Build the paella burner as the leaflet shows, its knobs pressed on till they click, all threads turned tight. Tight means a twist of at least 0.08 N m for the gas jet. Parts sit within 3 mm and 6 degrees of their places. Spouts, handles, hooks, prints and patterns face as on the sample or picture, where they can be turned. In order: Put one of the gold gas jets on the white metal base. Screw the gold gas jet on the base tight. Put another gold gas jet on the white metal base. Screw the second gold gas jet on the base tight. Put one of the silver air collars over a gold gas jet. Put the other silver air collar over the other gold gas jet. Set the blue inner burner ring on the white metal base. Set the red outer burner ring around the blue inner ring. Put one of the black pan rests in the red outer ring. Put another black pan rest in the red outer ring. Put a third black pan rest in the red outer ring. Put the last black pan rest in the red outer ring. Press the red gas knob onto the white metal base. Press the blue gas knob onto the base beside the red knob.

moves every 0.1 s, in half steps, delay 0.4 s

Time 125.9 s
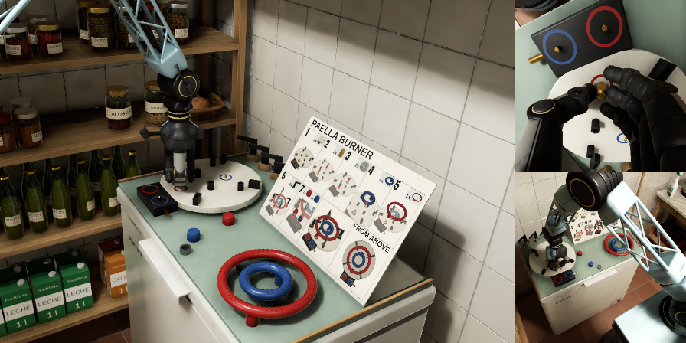C528 R454678569499600500507500600011t500484675i530512677m500518678r470511677e406513524

R498500500498612500500
R498500500498608500500t500502499
R498502500500606500500t500501499i500501500m500493498r500501500
R499502498500604500500e450528529
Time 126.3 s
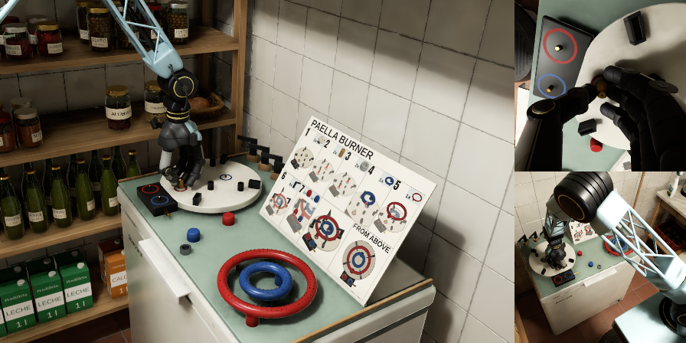C528 R454678569500600501577499564011t500484676i530513677m500518679r470512677e395517530

R500500500500604500500m500494498
R500500500500604500500t500503499m500492497
R500500500500602500500t500506498i500498499m500490497r500498499
R500500500500600500500t500508497i500497499m500489496r500497499e455534524
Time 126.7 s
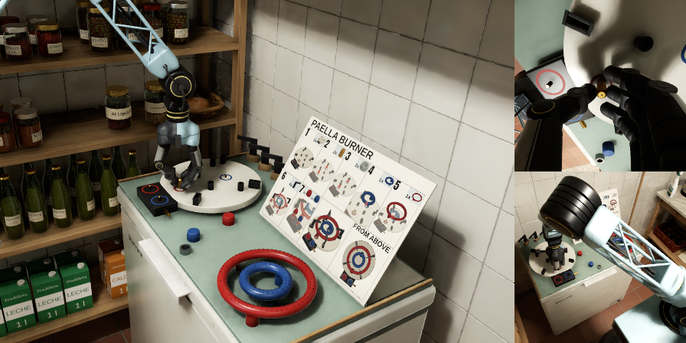C528 R454678570500600500600500496012t500483676i530514677m500518679r470512677e385522536

R500500502500600500500t500509497
R500500502500598500500
R502500500500598500500t500507498m500491497
R502500499500596500500t500505498i500501500m500492497r500501500e465534518
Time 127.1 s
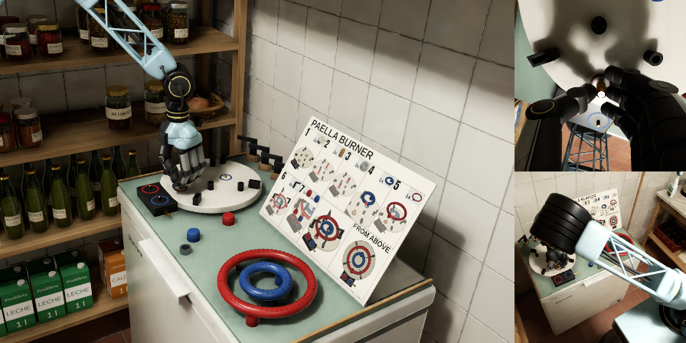C528 R454678570500600500573500432011t500483676i530513677m500517678r470512677e377528541

R500500500500596498500t500504498
R500502498500594498500t500503499m500493498r500502501
R502500499500592500500i500501501
R502500499500568500500t500506498m500491497r500500501e483524510
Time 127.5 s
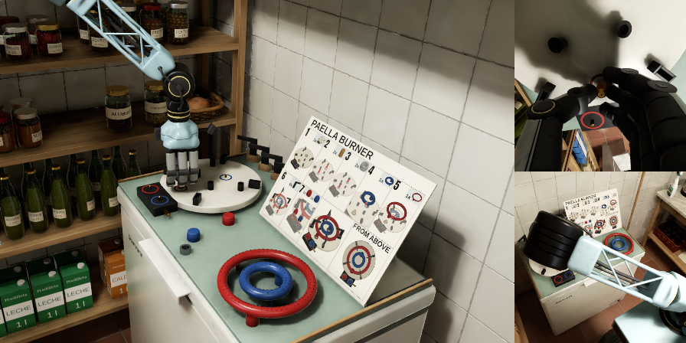C528 R455678570499600500505500400011t500483676i530511676m500518679r470510676e370534545

R500500500500534500500i500499500r500499500
Rm500492497
Rt500504499i500500499
Rt500503499i500501500m500493498r500501500
